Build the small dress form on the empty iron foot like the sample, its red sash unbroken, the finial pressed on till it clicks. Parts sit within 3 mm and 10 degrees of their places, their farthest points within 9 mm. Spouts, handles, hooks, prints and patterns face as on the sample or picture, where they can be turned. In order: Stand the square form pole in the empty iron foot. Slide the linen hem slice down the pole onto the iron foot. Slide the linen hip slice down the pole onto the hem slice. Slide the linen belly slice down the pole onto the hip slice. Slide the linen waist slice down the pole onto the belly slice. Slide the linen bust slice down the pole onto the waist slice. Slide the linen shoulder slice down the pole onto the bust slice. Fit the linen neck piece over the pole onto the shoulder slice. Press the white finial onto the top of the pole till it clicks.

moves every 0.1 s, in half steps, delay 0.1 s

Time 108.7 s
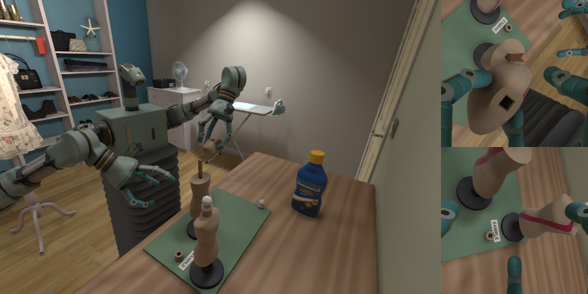C524 R449596382574566511533479408103t500426647i560535647m469518647e345591365 L487570417467587464435451442061t500545647i532481647m470486648e505539506

L458504451
L457504449
L464502458
L474502471500502500500
L486504487
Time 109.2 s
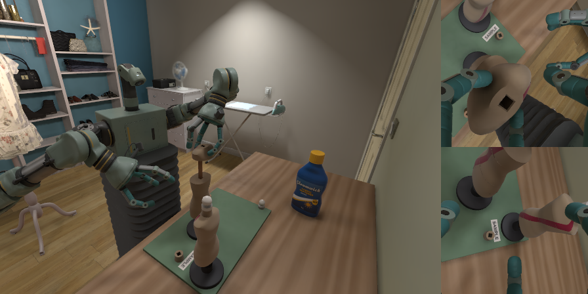C524 R449596381574566511533479408103t500426647i560535647m469518647e345591365 L479572406467587465434452442061t500545647i532481647m470486648e500539495

L495508499500500500500
L500510504
L500512504
L500514504
L499518503e502506496
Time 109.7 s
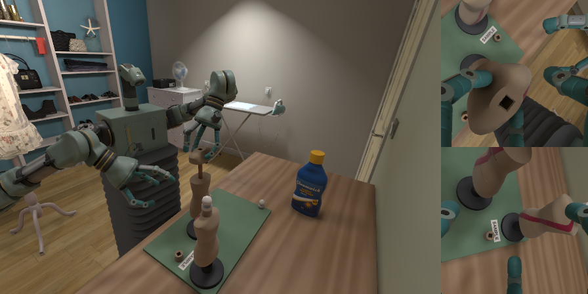C524 R449596382574566511533479408103t500426647i560535647m469518647e345591365 L478574405467587465434452442061t500545647i532481647m470486648e501540495

L499522505
L499530505
L499546505
L500564504500498500500
L500568504
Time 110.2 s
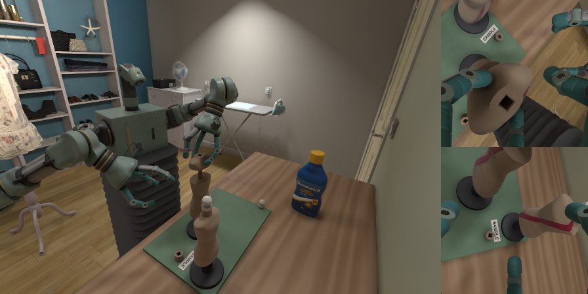C524 R449596381574566511533479408103t500426647i560535647m469518647e345591365 L478581405467587465434452442061t500545647i532481647m470486648e503544496

L500560504
L499538503
L498520504
L498506504
hold
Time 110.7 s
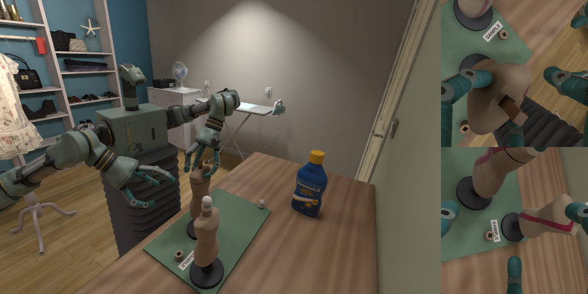C524 R449596381574566511533479408103t500426647i560535647m469518647e345591365 L478592405467588465435452442061t500545647i532481647m470486648e506549496

hold
L500498504
hold
Li508496500m493496500
Li509495501
Li510494501m493495500
Li508495500m493495500
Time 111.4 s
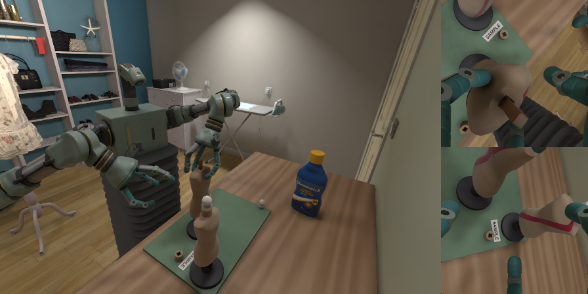C524 R449596381574566511533479408103t500426647i560535647m469518647e345591365 L478592405467588465435452442069t500545647i537478648m465483648e506549496

Lm495495499
Li502499499m498496499
Lm500498499
hold
Li499501500
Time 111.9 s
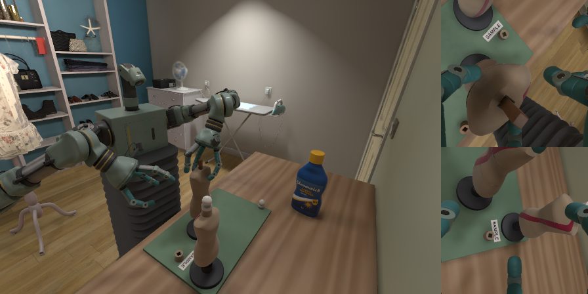C524 R449596381574566511533479408103t500426647i560535647m469518647e345591365 L478592405467588465435452442076t500545647i542475647m461478647e506549496

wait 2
R507518500497500499500t500517500i493496500m504498500 L503486510
R517544497495498499500t500521500i490494500 L508472514
R528580493491496496500t500519500i490494500m503498500 L517450522
R537606488488494495500t500512499i490494500 L522436531
R542622485486494496500t500508500i490494500 L528428544
R542626485485496497500t500507500i490494500 L529430557
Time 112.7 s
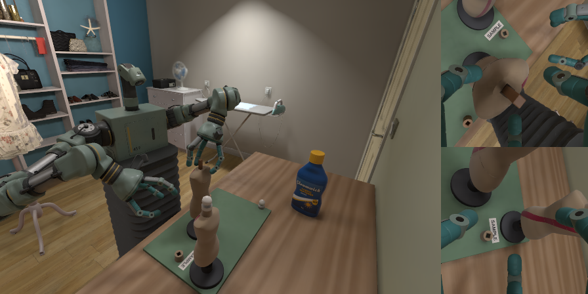C524 R454611379575565510535473410076t500449647i548528647m473516647e346600366 L481584409467588465435452442076t500545647i542476647m461478647e506544500

R543626487485496497500t500511500i490494500e522574515 L529450582
R541622488484496496500t500512500i490494500 L526472605
R535604489486496496500t500512500i490494500 L524490622
R527580491489496497500t500505500i489494500 L523496623
R516546495t500505500i495498500 L518498603
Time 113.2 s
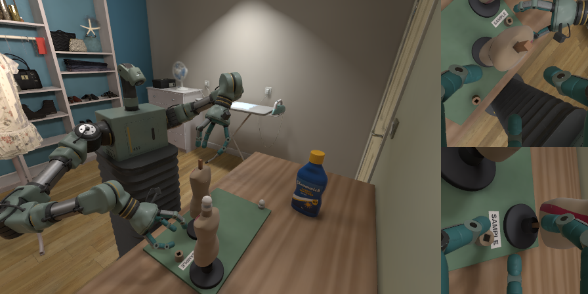C524 R463637375576564505537463415055t500464647i534519647m473516647e349613369 L487576428467587464435452442076t500545647i542476647m461478647e511542520

Rt500503500i495498500 L512498576
Rt500504499i497499499m504498499 L504498544502500499500
Rt500508498i491494497m510494497
Rt500501500i499499500m499500500
Rm497502501
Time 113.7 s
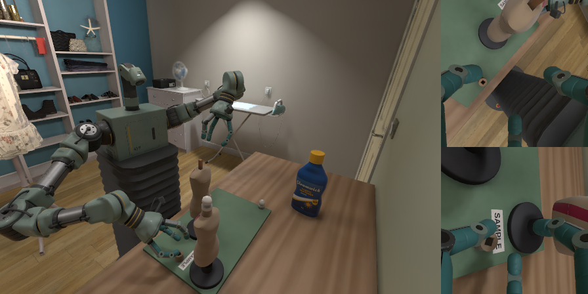C524 R465641375577564505538462416038t500472646i524514645m478512645e350615370 L489576440468588464435452441076t500545647i542476647m461478647e513543530

hold
hold
Rt500499500
R499494503
R499494503
hold
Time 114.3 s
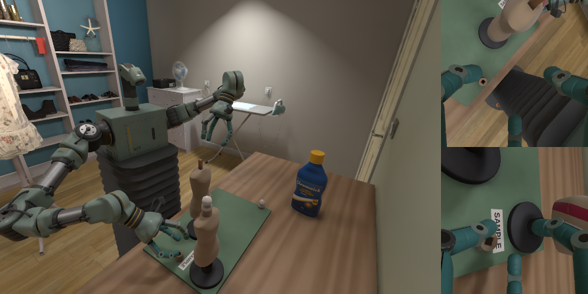C524 R465641375577564505538462416047t500469647i527516646m473516647e350615370 L489576440468588465435452441076t500545647i542476647m461478647e513543529

hold
R499514503
R498532504
R498552504
R497556502
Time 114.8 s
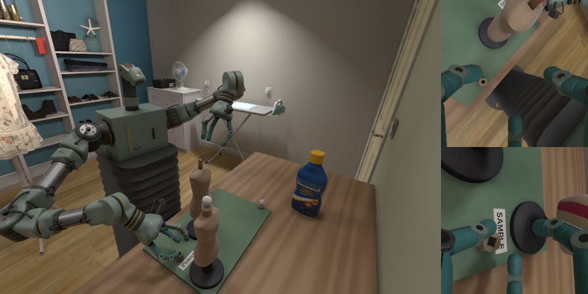C524 R465645375577564505538462416047t500469647i527516646m473516647e350617371 L489576440468588465435452441076t500545647i542476647m461478647e513543529

R498550501
R499534503
R499518503
hold
hold
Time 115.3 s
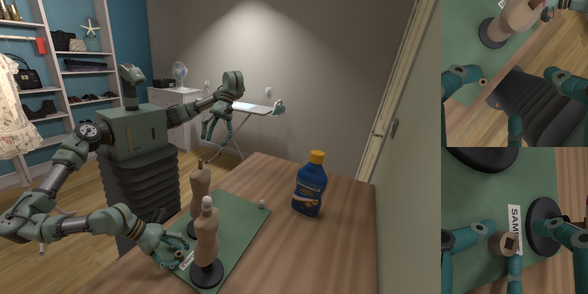C524 R465653375577564505538462416047t500469647i527516646m473516647e349620372 L489576440468588465435452441076t500545647i542476647m461478647e513543529

hold
Rt500507501m505497501
Rm504498501
Rt500508500m504498501
Rt500506499m504498501
Rm504497501
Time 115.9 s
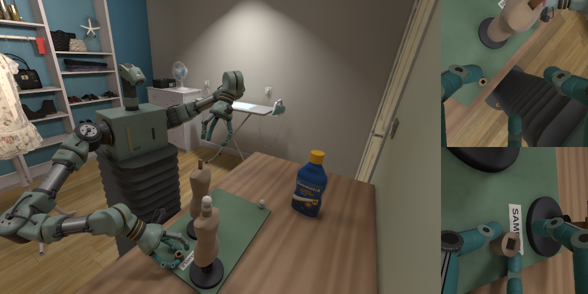C524 R465653375577564505538462416039t500477647i527516646m477514648e349620372 L489576440468588465435452441076t500545647i542476647m461478647e513543529

Rt500504499
Rt500505499m503496501
Rt500506499m503496501
Rt500506498m503494500
Rt500506498m504493499
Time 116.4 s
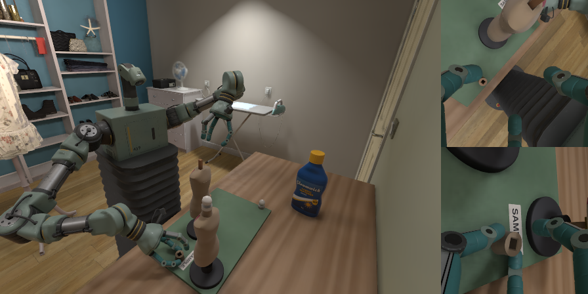C524 R465653375577564505538462416036t500479647i527516646m478514651e349620372 L489576440468588465435452441076t500545647i542476647m461478647e513543529

hold
hold
R499482503
R499460503
R500428504
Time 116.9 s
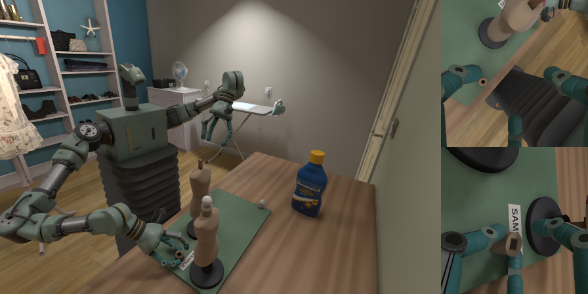C524 R465651375577564505538462416036t500480647i527516646m477514651e349619372 L489576440468588465435452441076t500545647i542476647m461478647e513543529

R501402509498498501500
R502382515497496499500
R503370521497492499500
R504366523497492499500
R506364527497490499500
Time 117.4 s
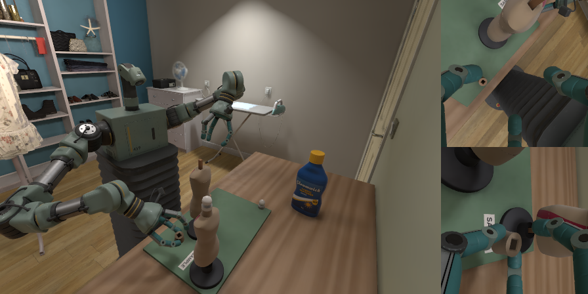C524 R465627378576564507540460418036t500480647i527516646m477514651e352607367 L489576440468588465435452441076t500545647i542476647m461478647e513543529

R508366526496490498500
R511366526496488498500
R514368529496486498500
R518368531495484496500
R524372537495482496500e561438497
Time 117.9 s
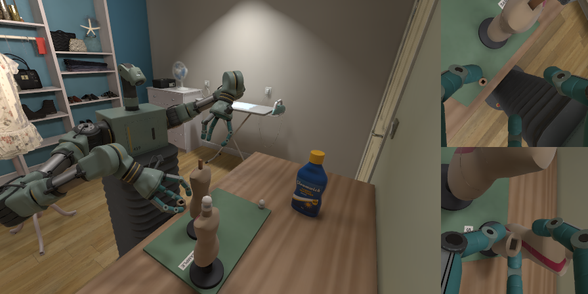C524 R468599383577563512547457423036t500480647i527516646m477514651e361592364 L489576440468588465435452441076t500545647i542476647m461478647e513543529

R529376546495482496500e570438501
R532386563495480496500
R531400574494482494500
R529420574495484496500
R521440560495488496500
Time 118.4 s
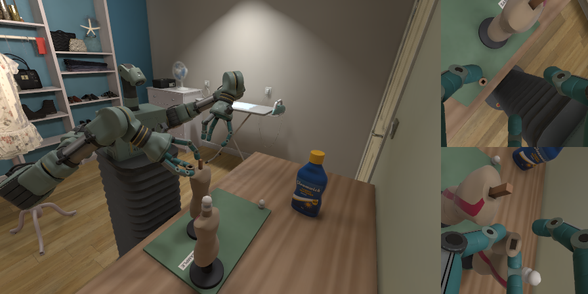C524 R475574397576561520556453432036t500480647i527516646m477514651e375579365 L489576440468588465435452441076t500545647i542476647m461478647e513543529

R512468537
hold
hold
hold
hold
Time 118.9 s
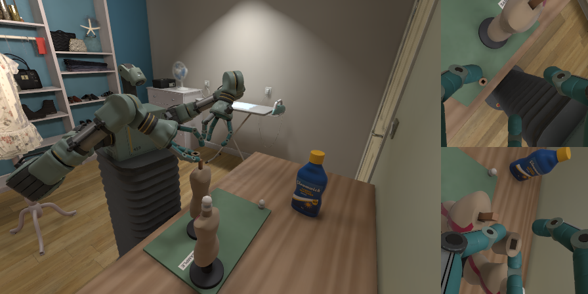C524 R477572400576561522557452434036t500480647i527516646m477514651e379576366 L489576440468588465435452441076t500545647i542476647m461478647e513543529

hold
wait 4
R501500509
R503500517497500499500
R510504533495502499500
R513504543492502498500
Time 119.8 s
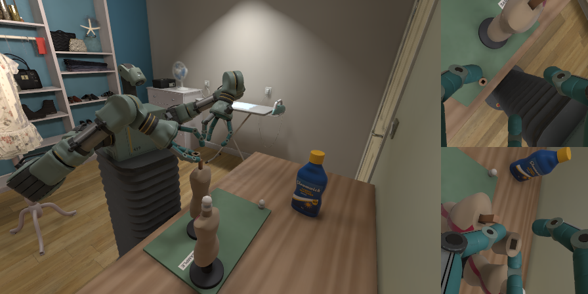C524 R477572402577561521557451434036t500480647i527516646m477514651e380576367 L489576440468588465435452441076t500545647i542476647m461478647e513543529

R513504543
R510502533495500499500
R504504519
R501508509
R498510504
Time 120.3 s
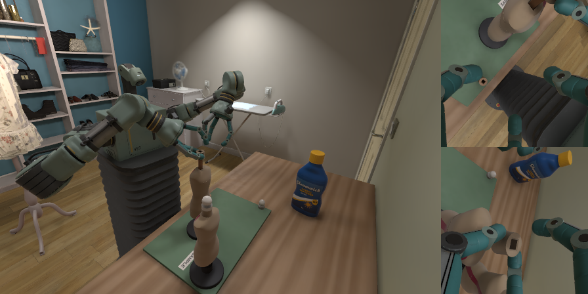C524 R480574409577561518556448436036t500480647i527516646m477514651e383575368 L489576441468588465435452441076t500545647i542476647m461478647e513543529

R497512502
R497514502
R498518501
R498522501
R497524502
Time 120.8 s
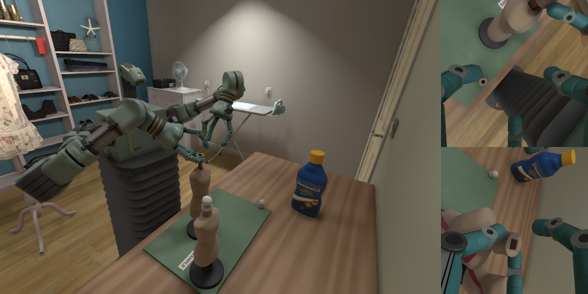C524 R480578409577561518556448436036t500480647i527516646m476514651e383578367 L489576440468588465435452441076t500545647i542476647m461478647e513543529

R496528500
R496530500
R496526500
R497516502
hold
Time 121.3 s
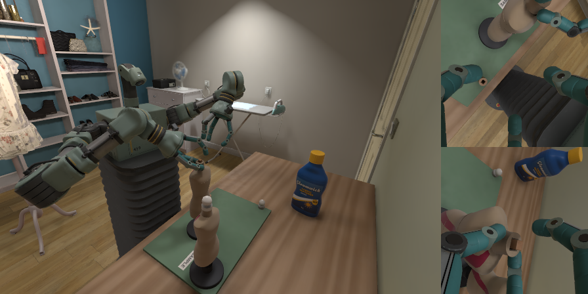C524 R479584408577561518556448436036t500480647i527516646m477514651e381582367 L489576440468588465435452441076t500545647i542476647m461478647e513543529

hold
hold
Rt500495498m494503500
hold
Rt500495498
Rt500492500m495503499
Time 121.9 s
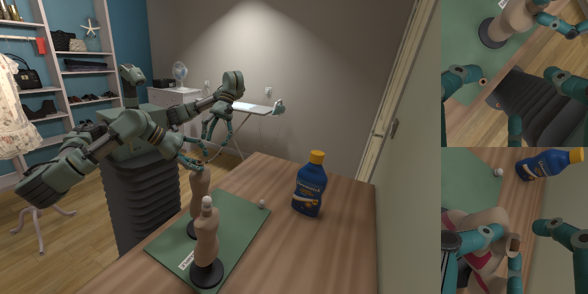C524 R479584408577561518556448436043t500475645i527516646m471517651e381582367 L489576440468588465435452441076t500545647i542476647m461478647e513543529

Rt500491502m496502499
Rt500493502m496502499
Rm496502498
Rm496502498
Rm496502498
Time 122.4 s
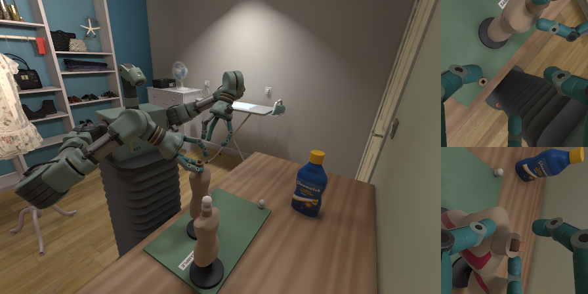C524 R479584408577561518556448436052t500468647i527516646m467519649e381582367 L489576440468588465435452441076t500545647i542476647m461478647e513543529

hold
Rm499500498
Rm501499498
hold
R496496500 L499500503t500496500i497502500m504502500
R486488499 L511512503499498494500t500488500i490506500m511506500
R469476495 L524530502497496488500t500488500
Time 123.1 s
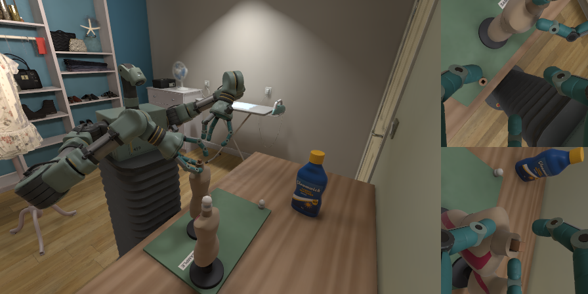C524 R479584408577561518556448436053t500468647i527516646m466519646e381582367 L489576440468588465435452441073t500543647i541476647m462479647e513543530

R448460491 L546556504499494478500t500488500i489506500m511506500
R428450484e448484491 L562576503500492472500t500494500i490506500m505503500e508516509
R404456477 L574588504504492467500t500496500i495503500m504502500
R385470469500498500500 L575592503507492468500t500499500m501500500
R372484463 L577592502511494471500i498501500m501500500
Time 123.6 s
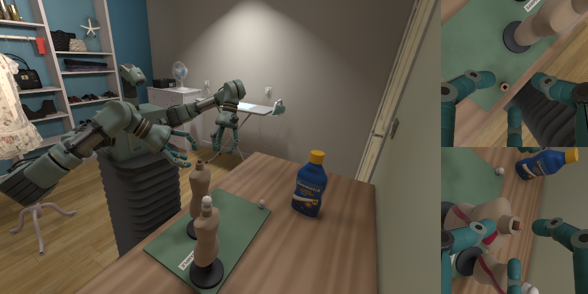C524 R466576405577561518556448436053t500468647i527516646m466519646e367579364 L502591441485592464430465438045t500530647i527484647m474485647e515546532

R369494460 L577594502515494473500
R386496467500500500500 L579592501517494477500
R413498477 L580592502519494480500
R450498490 L583592503521494484500
L584594505521496488500
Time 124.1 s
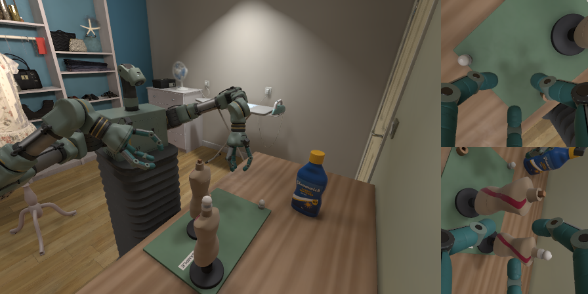C524 R441575397578560518556447436053t500468647i527516646m466519646e343581365 L520611441504597475428485432043t500529647i526485647m474485647e516552526

R497498502 L584594502521496492500
L584596502521496497500
L582594501522496501500
L578590503519498505500
L565574504515498505500
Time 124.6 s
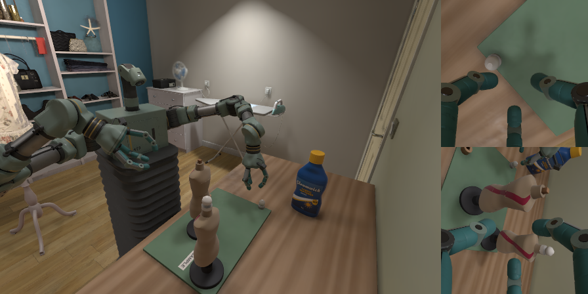C524 R440575397577561518556448436053t500468647i527516646m466519646e342581365 L538633441507599491430498429043t500529647i526485647m474485647e517562513

L549554504509498504500
L527530503
hold
L500500504500500500500
L498496504
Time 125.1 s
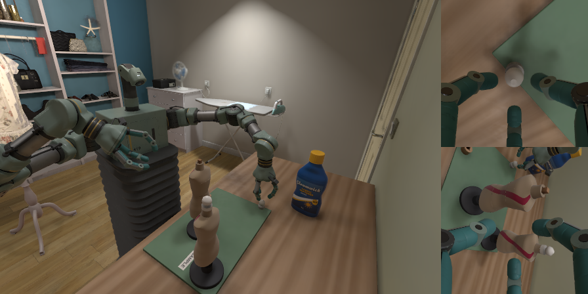C524 R440575397577561518556448436053t500468647i527516646m466519646e342581365 L547642441504600497431501428043t500529647i526485647m474485647e517568507

R499498503
hold
hold
hold
L497498502
hold
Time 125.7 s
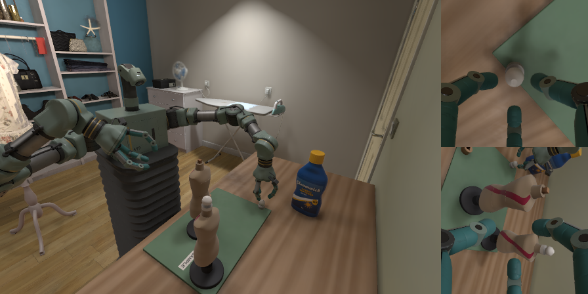C524 R440575397577561518556448436053t500468647i527516646m466519646e342581365 L546642441504600497431501428043t500529647i526485647m474485647e517568507

L498498501
hold
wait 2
L498514504
L499530505
L499550505
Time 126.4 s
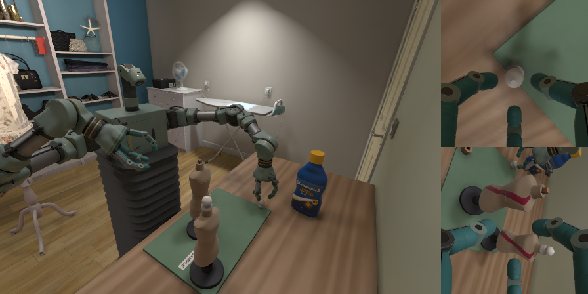C524 R440575397577561518556448436053t500468647i527516646m466519646e342581365 L546645441504600497430501428043t500529647i526485647m474485647e517570507

L500554507
L499550505
L500534504
L499518503
hold
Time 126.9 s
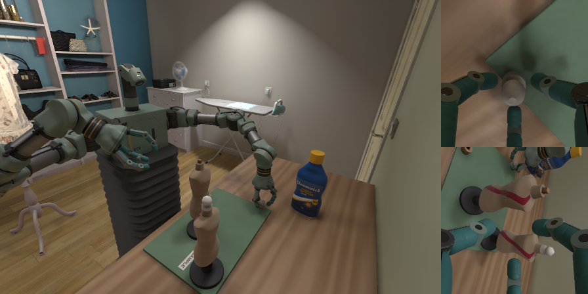C524 R440575397577561518556448436053t500468647i527516646m466519646e342581365 L547654442504600497431501428043t500529647i526485647m474485647e517575506

hold
hold
Lt500495500i495503500m504503500
Lm505503500
Lt500495500i494503500
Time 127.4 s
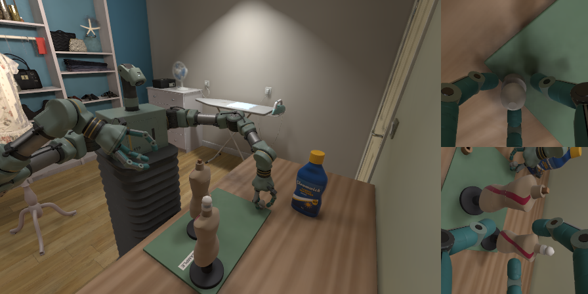C524 R440575397577561518556448436053t500468647i527516646m466519646e342581365 L547654441504600497431501428035t500525647i522487647m478487647e517576506

Lt500495500i494503500m505503500
Lt500495500i494503500m505503500
Lt500495500i494503500m505503500
Lt500495500i494504499m505503500
Lt500495500i494504499m505503500
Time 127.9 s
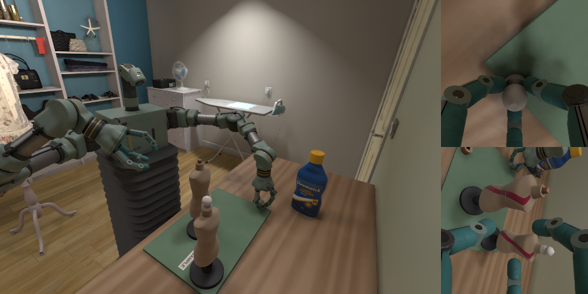C524 R440575397577561518556448436053t500468647i527516646m466519646e342581365 L547654441504600497431501428023t500520647i516490648m483490647e517576506

Lt500494497i491505495m508505496
Lt500482490i477514485m522513485
Lt500472482i466520471m534519472
Lt500470480i464521468m536520469
Lt500473484i466520472m532519474
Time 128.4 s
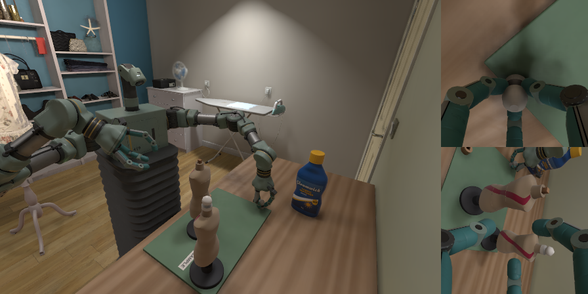C524 R440575397577561518556448436053t500468647i527516646m466519646e342581365 L547654441504600497431501428017t500517645i514491646m485491646e517576506

Lt500480489i473516480m526515481
L498496504i474516481m526515482
hold
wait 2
L499482503
L497464502
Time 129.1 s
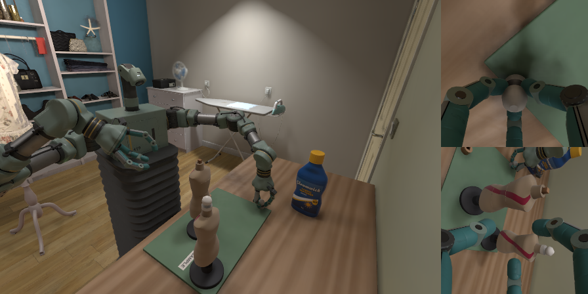C524 R440575397577561518556448436053t500468647i527516646m466519646e342581365 L547654442504600497431501428018t500517646i514491646m485491646e517575507

L490434499
L479412496
L460398486
L441396478502500499500
L426398471
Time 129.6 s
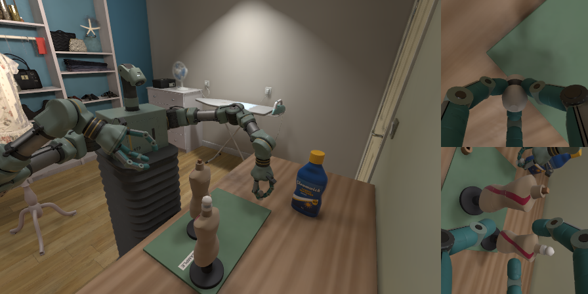C524 R440575397577561518556448436053t500468647i527516646m466519646e342581365 L541637439504600497431501428018t500517646i514491646m485491646e516564507

L420400470
L420400470503500501500
L423398471
L424398472
L424398472
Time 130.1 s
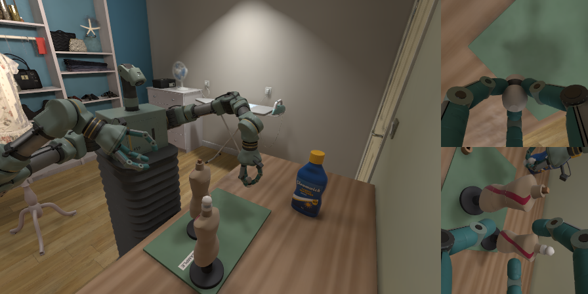C524 R440575397577561518556448436053t500468647i527516646m466519646e342581365 L523613431505600499430502428018t500517646i514491646m485491646e509550503

L422400473
L421400472503500501500
L420400470
L419402468
L417406465
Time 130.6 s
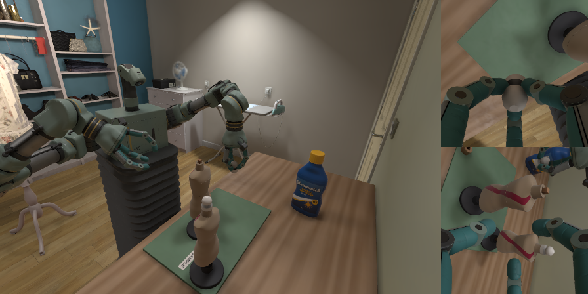C524 R440575397577561518556448436053t500468647i527516646m466519646e342581365 L508594425505600500431503428018t500517646i514491646m485491646e499537496

L415412464
L414414462501500502500
L414420462
L427434466
L444450475
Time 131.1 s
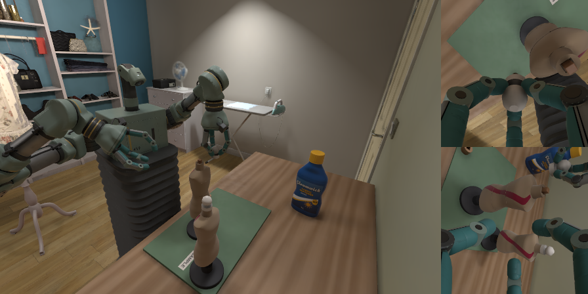C524 R440575397577561518556448436053t500468647i527516646m466519646e343581365 L489576416504600501430503428018t500517646i514491646m485491646e484528486

L468470488
hold
hold
hold
hold
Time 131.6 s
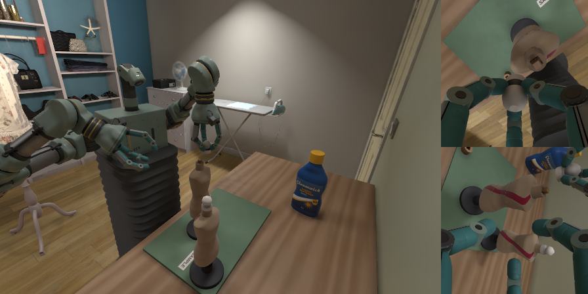C524 R440575397577561518556448436053t500468647i527516646m466519646e343581365 L485572414504600501430503428018t500517646i514491646m485491646e480526484

hold
hold
hold
hold
hold
L496500500
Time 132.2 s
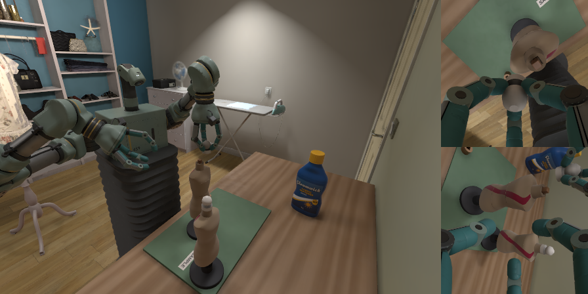C524 R440575397577561518556448436053t500468647i527516646m466519646e343581365 L485572414504600501430503428018t500517646i514491646m485491646e480526484

L489502493502500499500
L479506480503500498500
L471508470
L471506470503500498500
L478504478
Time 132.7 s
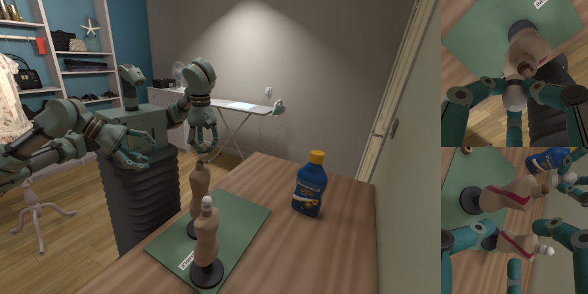C524 R440575397577561518556448436053t500468647i527516646m466519646e343581365 L481574409505600503430505428018t500517646i514491646m485491646e475528477

L491506492
L498508501500500500500
L501508506
L500508507
L499508505
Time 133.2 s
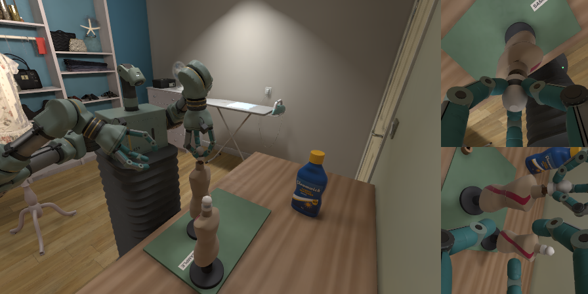C524 R440575397577561518556448436053t500468647i527516646m466519646e343581365 L480576407505600504430506428018t500517646i514491646m485491646e474529475

L498508504
L498512504
L499516505
L501516506
L501512506
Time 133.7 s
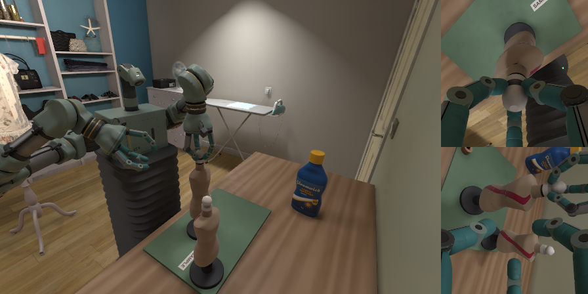C524 R440575397577561518556448436053t500468647i527516646m466519646e343581365 L480579407505600504430506428018t500517646i514491646m485491646e475530476

L503512505501500502500
L500518504t500477487i471518477m529517477
L502524503t500475485i468520474m532519474
L501528502t500472482i465522469m535520470
L501534502i465521469
